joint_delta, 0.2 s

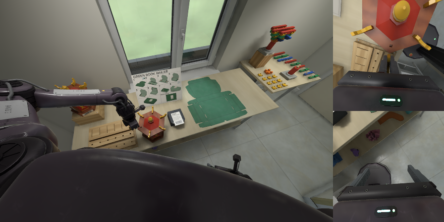R joints -60 5 10 132 -17 -51 17, 230 -260 189, 34 0 -94, -1 -100 0, 110. L joints 70 63 -105 110 -61 -19 -92, 359 278 204, 0 0 -100, -70 -71 0, 7. Torso joints 887. Base. Camera 120 16 875, 51 11 -85, 22 -98 0

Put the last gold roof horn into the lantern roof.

R498500499501502501499500 L506457506482484504483493 B500500500
